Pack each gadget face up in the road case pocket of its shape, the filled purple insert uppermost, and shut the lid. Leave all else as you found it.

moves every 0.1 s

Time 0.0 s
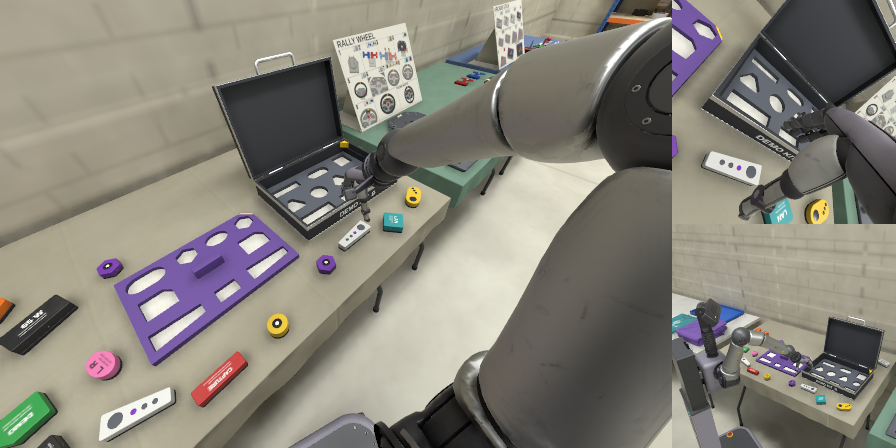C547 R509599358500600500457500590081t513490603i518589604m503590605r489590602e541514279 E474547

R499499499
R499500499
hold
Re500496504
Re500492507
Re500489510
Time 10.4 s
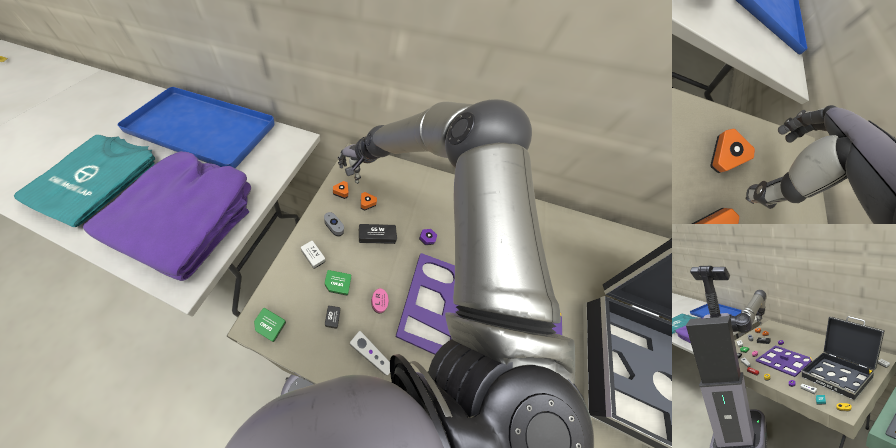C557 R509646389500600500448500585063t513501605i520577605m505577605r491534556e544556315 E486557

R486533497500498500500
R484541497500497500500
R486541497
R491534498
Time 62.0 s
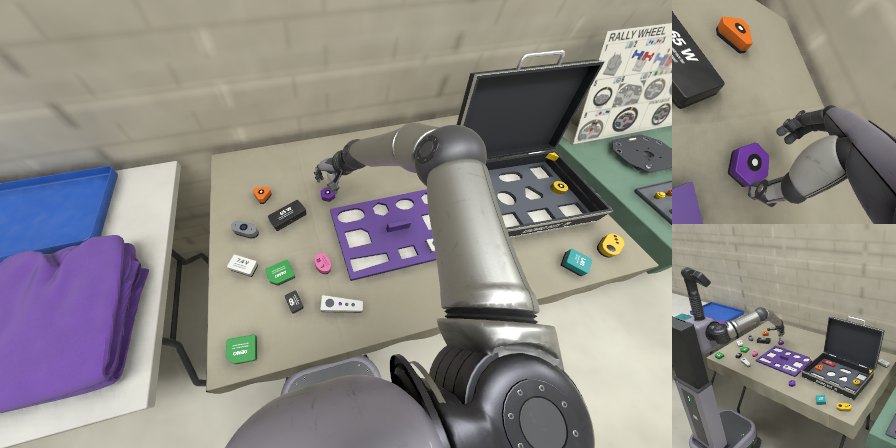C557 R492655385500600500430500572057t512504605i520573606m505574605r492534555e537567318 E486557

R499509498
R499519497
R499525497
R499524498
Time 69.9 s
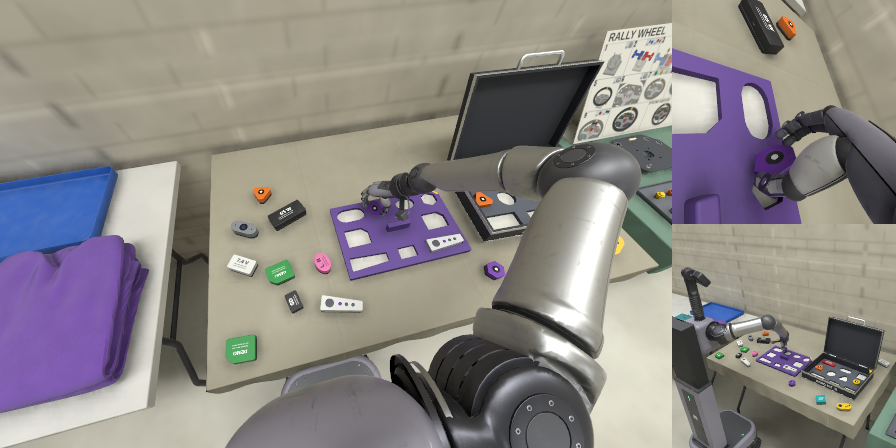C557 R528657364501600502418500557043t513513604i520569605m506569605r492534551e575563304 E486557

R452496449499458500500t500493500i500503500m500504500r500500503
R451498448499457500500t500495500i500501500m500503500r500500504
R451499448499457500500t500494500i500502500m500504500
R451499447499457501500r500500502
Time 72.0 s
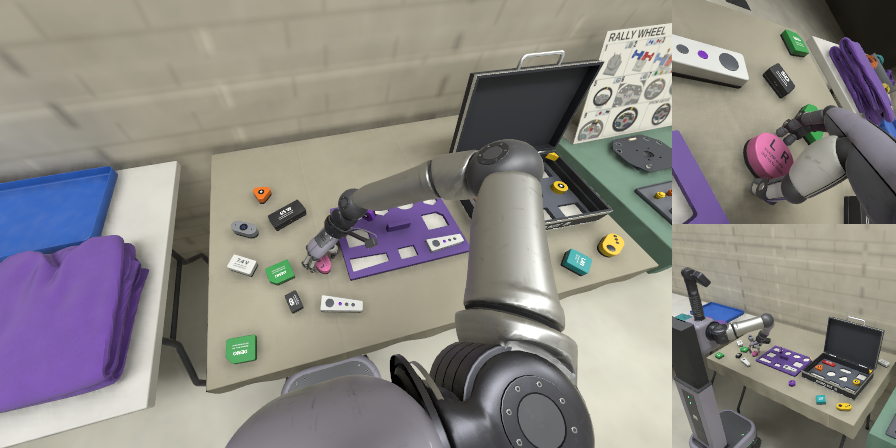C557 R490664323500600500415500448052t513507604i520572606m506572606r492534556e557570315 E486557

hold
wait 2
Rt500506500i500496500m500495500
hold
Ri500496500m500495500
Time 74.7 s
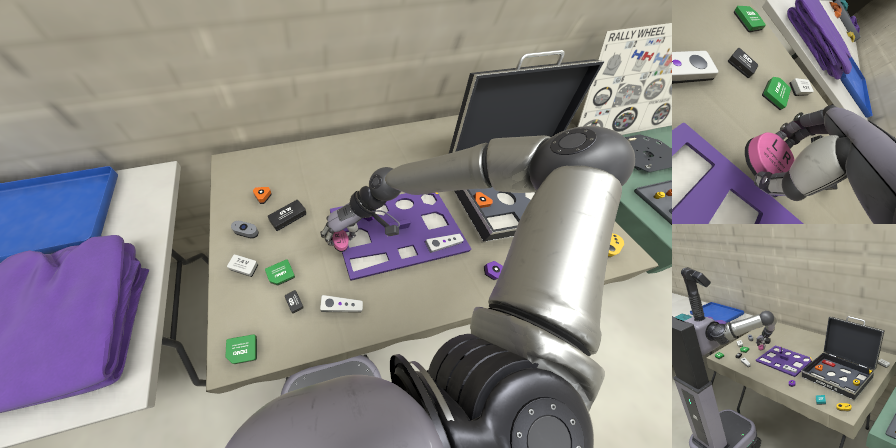C557 R503649335500600500401500486036t513515604i520563605m505563606r492535548e570559307 E486557

R549498539500542500500
R550499539500542500500
R550499539500542500500
R549499539500542500500
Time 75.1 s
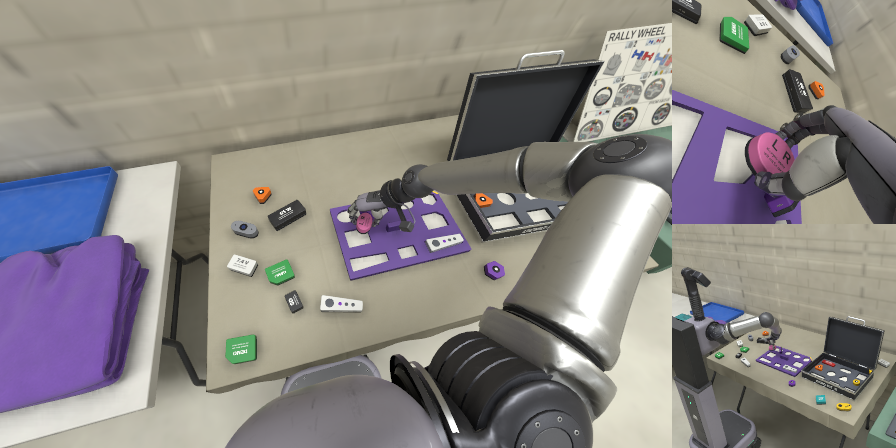C557 R520649348499600500406500534036t513515604i520563605m505563606r492536547e578557300 E486557

R549499539500542500500
R549499540500542500500
R550499540500542499500
R550499540501542499500
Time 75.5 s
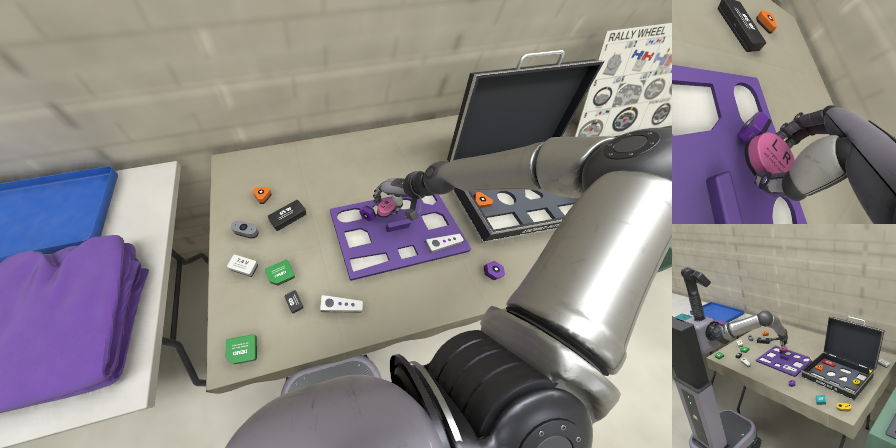C557 R534649359499600499428500569036t513515604i520563605m505563606r492536547e579554299 E486557

R549503539501542499500
R548510538501541499500
R540519531500534499500
R526525521500522499500
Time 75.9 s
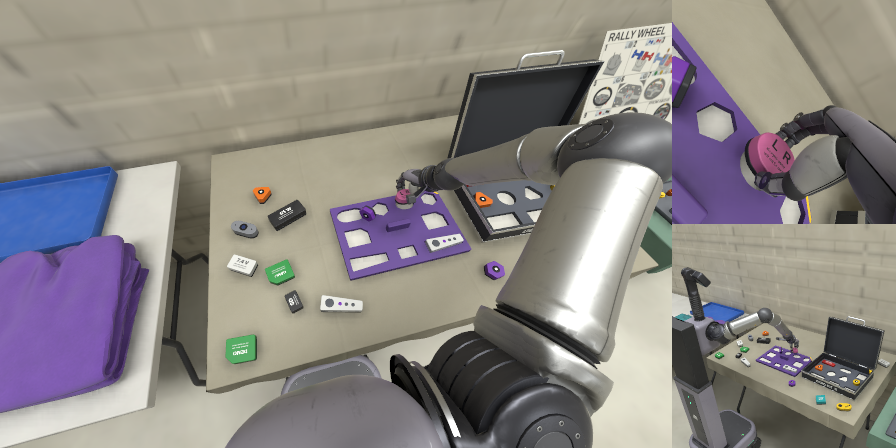C557 R551653372499600500469500595036t513515604i520563605m505563606r492536547e573552303 E486557

R513524510501511499500
R504516503
R501507500501502500500
hold
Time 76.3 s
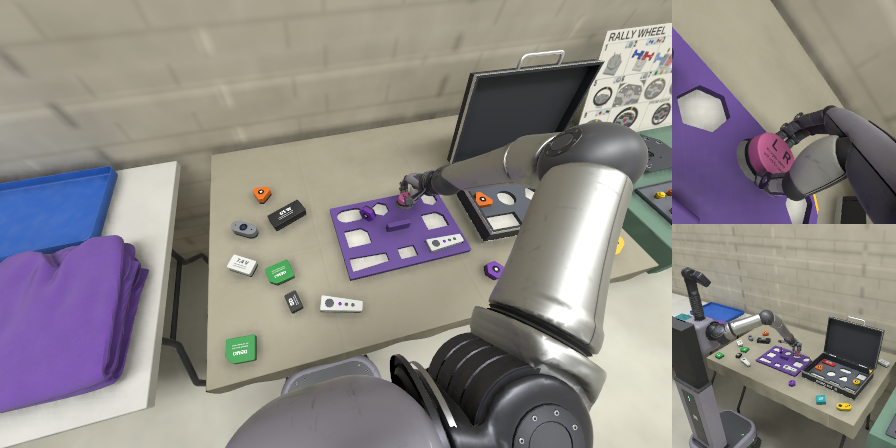C557 R553658374500600500475500597036t513515604i520563605m505563606r492536547e571557306 E486557

hold
hold
R498503499501498499500
R497507499501497498500
R497509499501497498500
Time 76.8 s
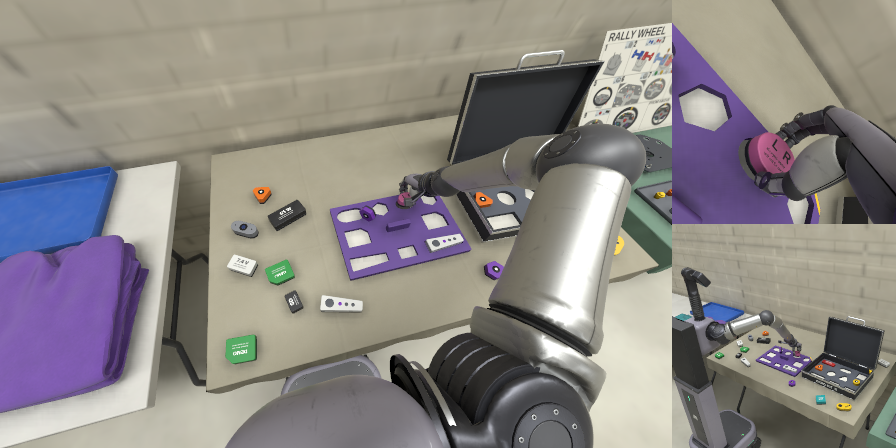C557 R553659374500600501474499597036t513515604i520563605m505563606r492536547e571558306 E486557

R497509499
R498508499
R499508499
hold
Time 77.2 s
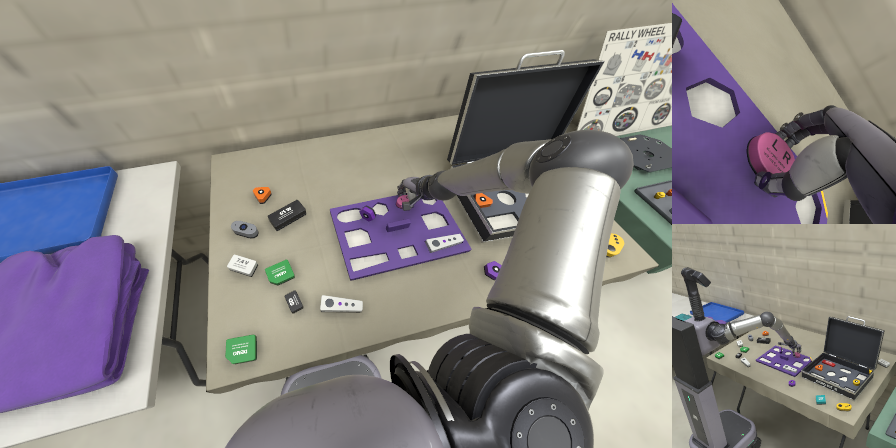C557 R553662374501600501473499596036t513515604i520563605m505563606r492536547e571561307 E486557

hold
hold
hold
R499500499t500509499i500496500m500495499
Rt500499500i500499500m500499500
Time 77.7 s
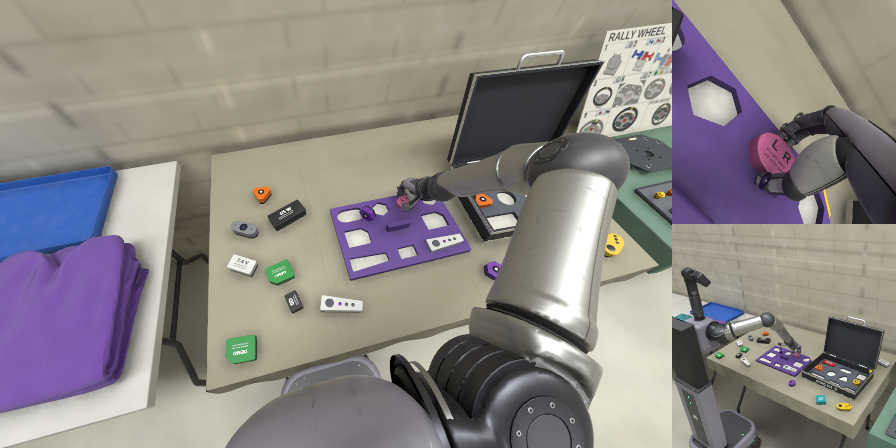C557 R553663374501600501473499596036t513514604i520563605m505563606r492536547e571561307 E486557

Rt500498500i500501500m500501500
Rt500497500i500503500m500503500
Rt500497500i500504500m500504500
Rt500493500i500508500m500510500r500499502
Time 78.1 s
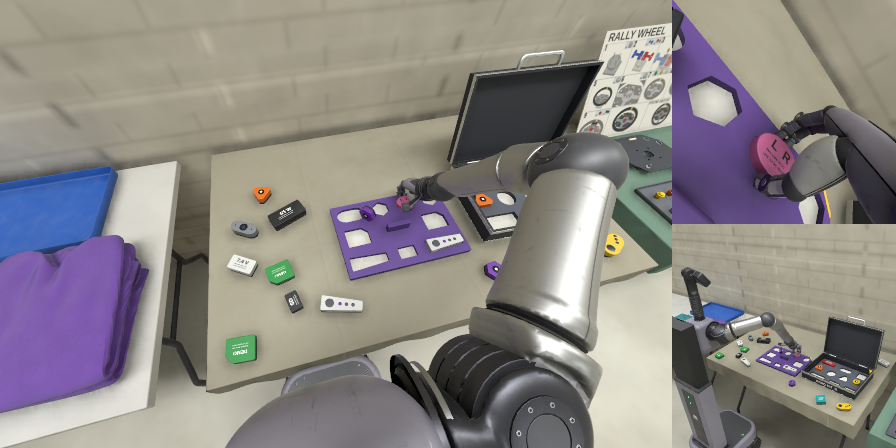C557 R553663374501600501473499596041t512512604i520566605m505565606r492536547e571561307 E486557

Rt500482500i500515500m500519499r500499504
Rt501479499i500516501m500526498r500498505
Rt501480497m500523497r500499505
R500499500t501490497i500506499m500509499r500499504
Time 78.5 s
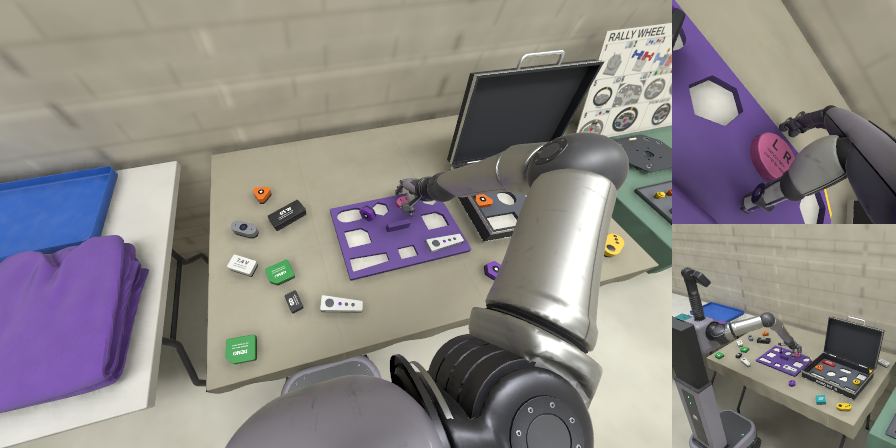C557 R553663374501600501473499596081t513491604i520583606m505590604r492534552e571561307 E486557

Rt500499500m500497501r500500503
Rt499504502m500493502
hold
Rt500504501m500497500
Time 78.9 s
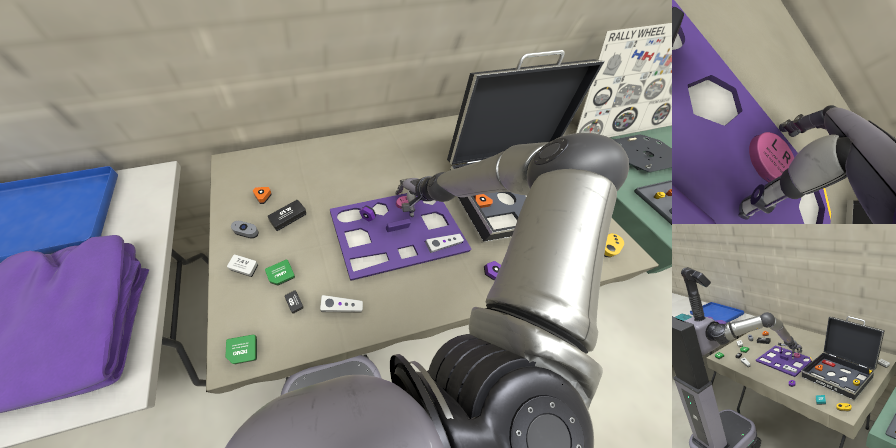C557 R553663374501600501473499596081t512491604i520582606m505587605r492534555e571561307 E486557

hold
hold
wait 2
Re503501498
hold
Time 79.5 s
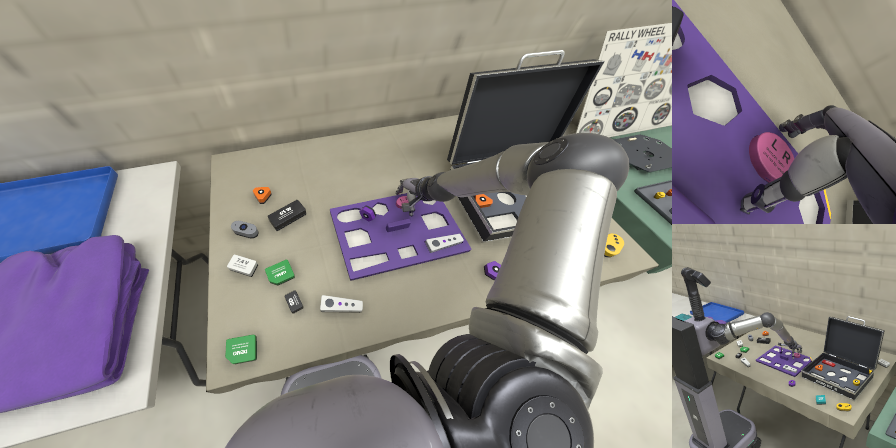C557 R553663374501600501473499596078t513493604i520582606m505586605r492534555e571561307 E486557

R499498499e505503498
R499489499e503494497
R498477499e500482495
R491463497500507500500
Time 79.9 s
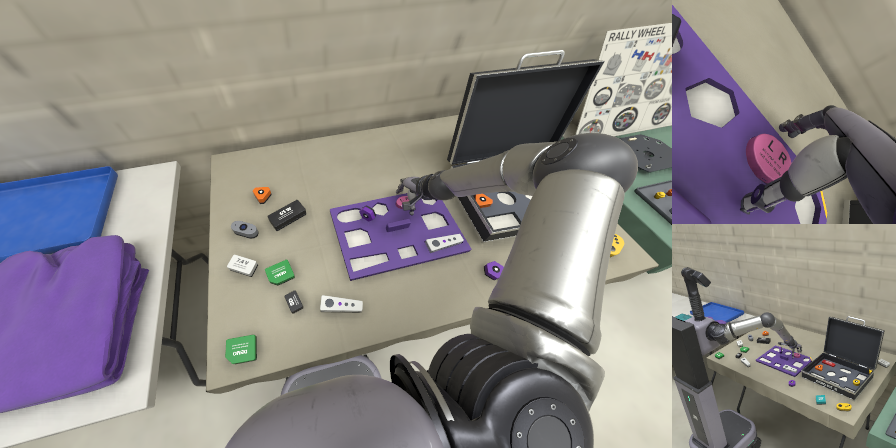C557 R553662374501600501473499596078t513493604i520582606m505586605r492534555e572560306 E486557

R482453494500515500500
R473457490500526500500
R466470488499534500500
R462484485499539500500e422467508
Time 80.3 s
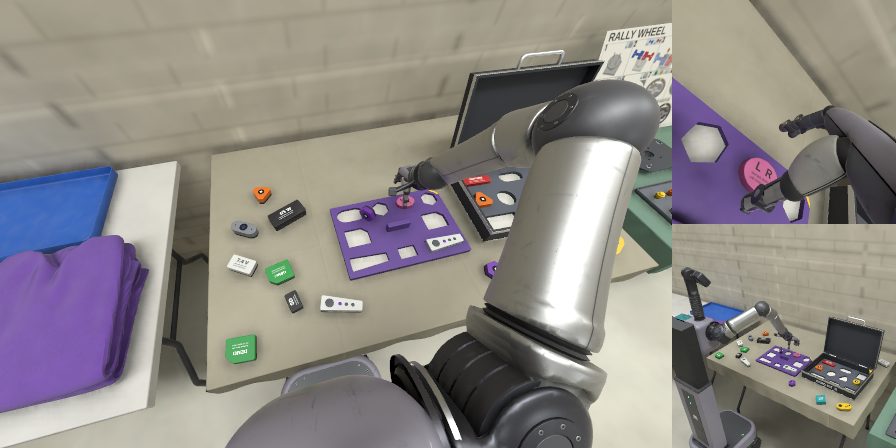C557 R545648372501600501496499600078t513493604i520582606m505586605r492534555e559544306 E486557

R460494485499540500500
R459498484500540500500
R460501485500539500500
R466503486500533500500
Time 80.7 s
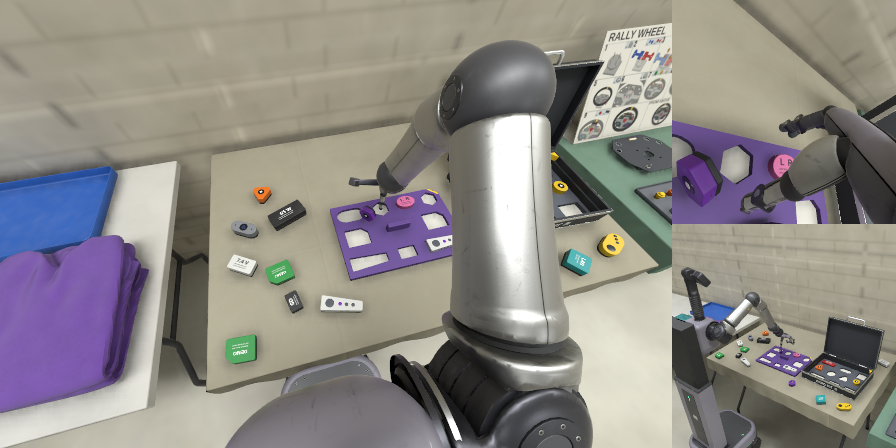C557 R532646367500600500539500592078t513493604i520582606m505586605r492534555e531538308 E486557

R473506489500525500500
R484506492500515501500
R492504496
hold
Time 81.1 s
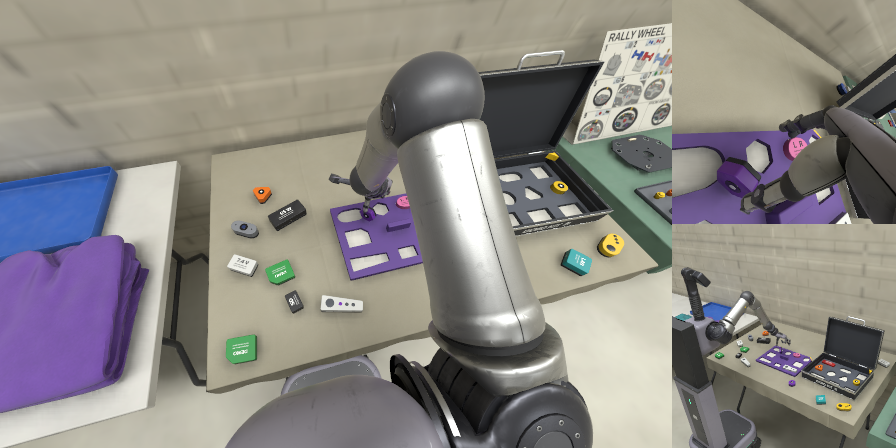C557 R526648365500600500558500581078t513493604i520582606m505586605r492534555e521540307 E486557

hold
hold
R499499499
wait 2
R500505499
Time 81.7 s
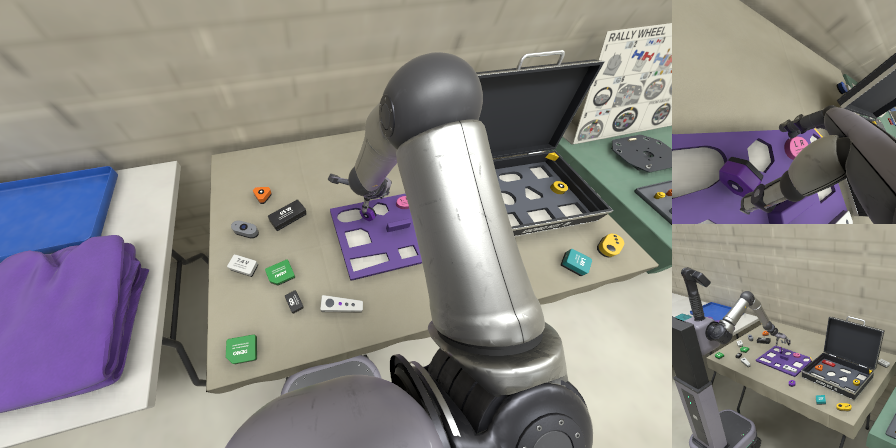C557 R525648365500600500559500581078t513493604i520582606m505586605r492534555e520541307 E486557

R500513499
R500519499
R500521500
R502515503500501500500
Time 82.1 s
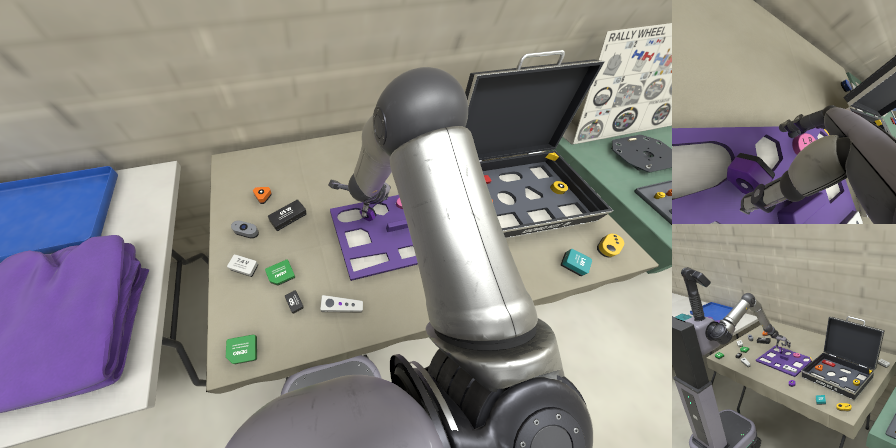C557 R526654365500600500559500581078t513493604i520582606m505586605r492534555e519544309 E486557

R505508506
R507500509
R508496511
R508494512
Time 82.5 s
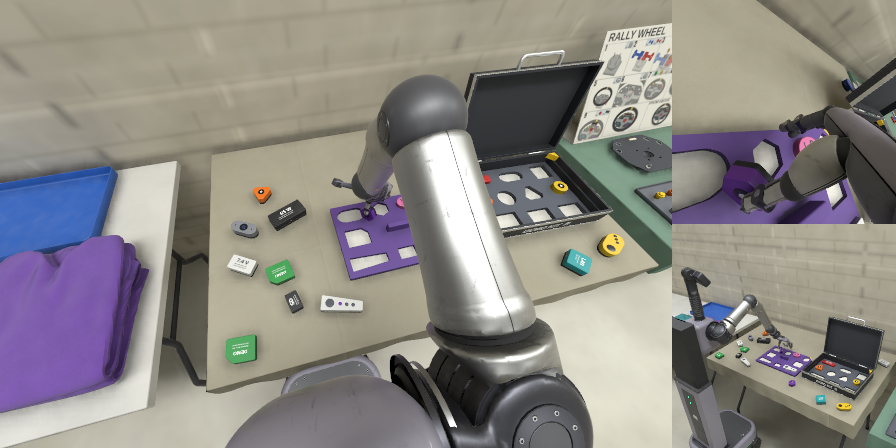C557 R528655368500600500560500580078t513493604i520582606m505586605r492534555e521547311 E486557

R509494512
R509496512
R509497511
R506491508
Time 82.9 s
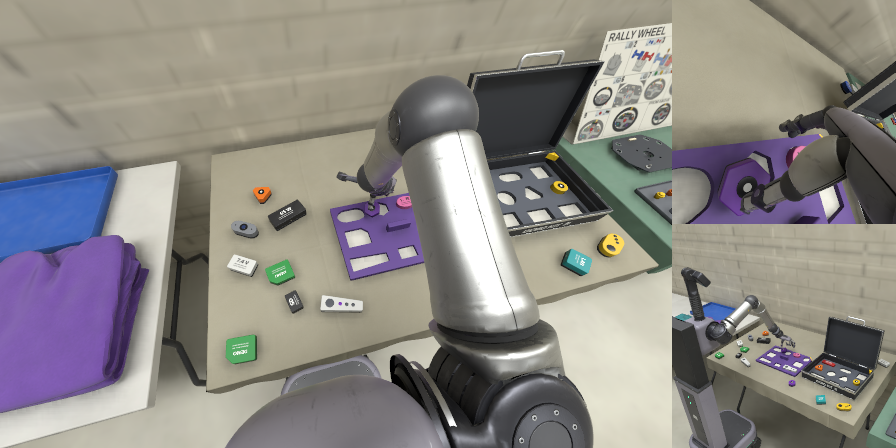C557 R531654372500600500560500580078t513493604i520582606m505586605r492534555e524548312 E486557

R502482503
R499476499
R498474497
R498480497
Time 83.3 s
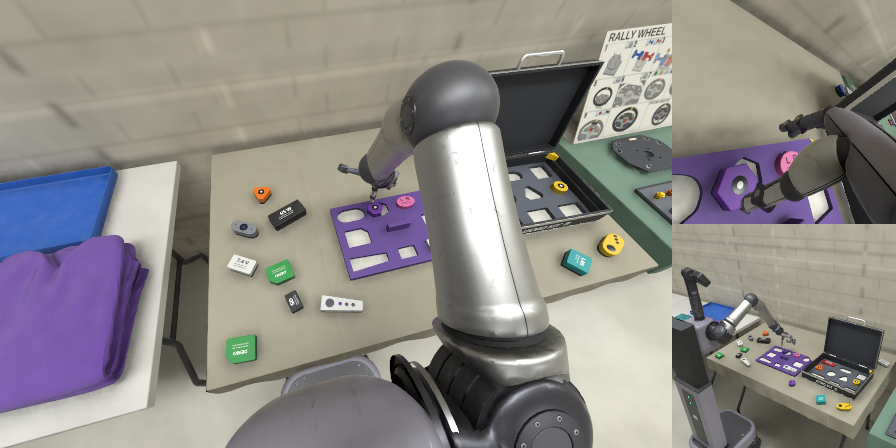C557 R531647372500600500560500580078t513493604i520582606m505586605r492534555e526543310 E486557

hold
hold
hold
hold
R496508492500506499500t500506500i500499499m500493500
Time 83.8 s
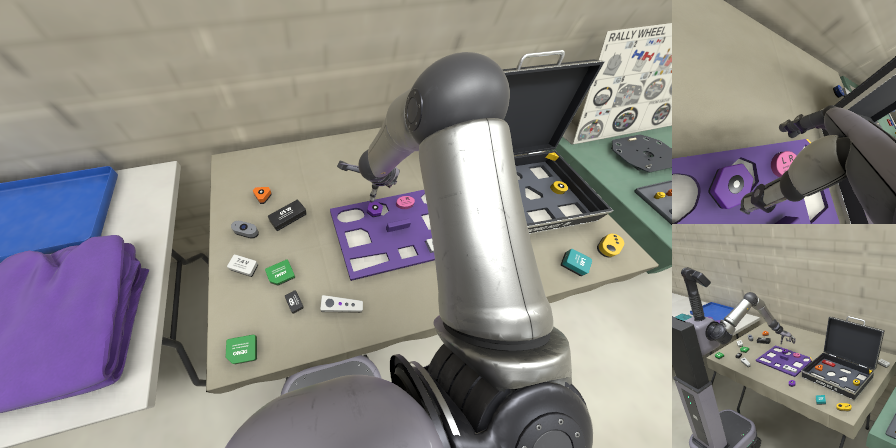C557 R531645372500600500560500580078t513493604i520582606m505586605r492534555e527541309 E486557

R493517486500513499500i500494499m500489500
R491526483500515499500t500506500m500494500
R492528485500514500500t500505500m500495500
R495521490500509500500i500507499m500498500
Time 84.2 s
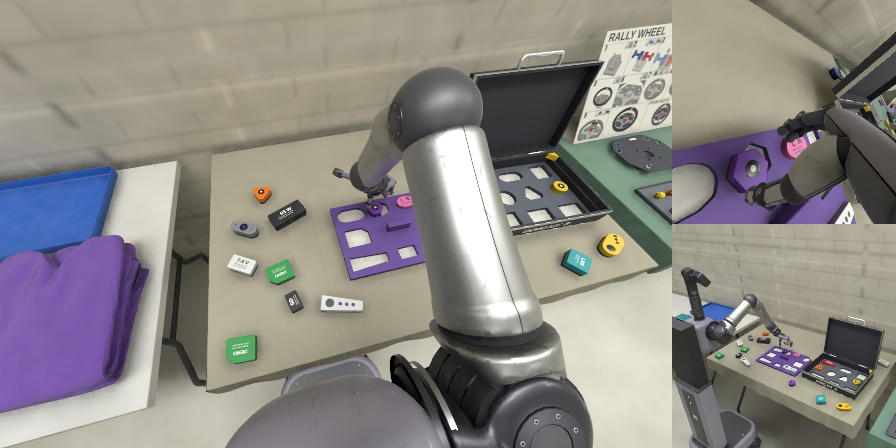C557 R529652368500600500570500571063t513500604i520575606m505577605r492534555e523546311 E486557

Rt500510500i500503500m500494500r500500499
Rt500503500i500499500m500499500r500500501
Rt500508500i500493500m500497500r500500499
Rt500498500i500497499m500501500r500500501
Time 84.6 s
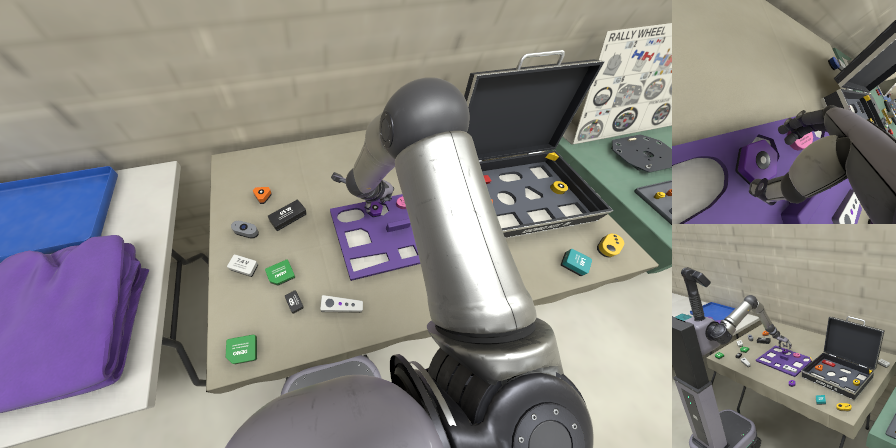C557 R528655367500600500573500568056t513507604i520576606m505573605r492534555e522548311 E486557

Rt500499500i500502500
R499502499t500499500i500501500m500499500
R499507499500501500500t500499500i500497500m500499500
R499512499500502500500e493511503
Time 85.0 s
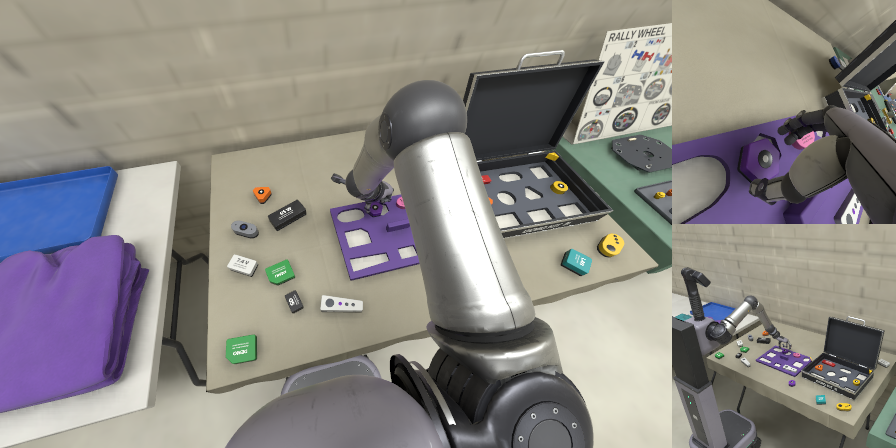C557 R528657367500600500574500568055t513506604i520574605m505573605r492534556e522549312 E486557

R499514499e493512503
R499513499
hold
hold
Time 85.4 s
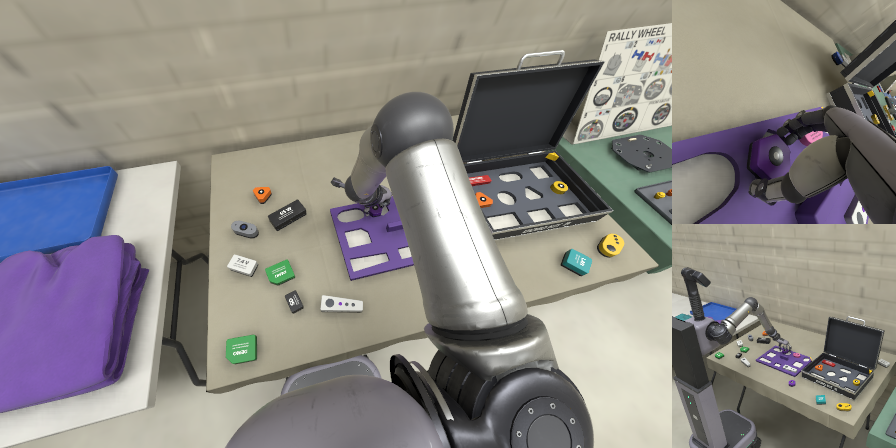C557 R528660367500600499574500567054t513506605i520573605m505573605r492534556e520552313 E486557

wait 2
Rt500504500i500496500m500496500
Rt500505500i500495500m500495500
Ri500495500m500495500
Rt500505500i500495500m500495500
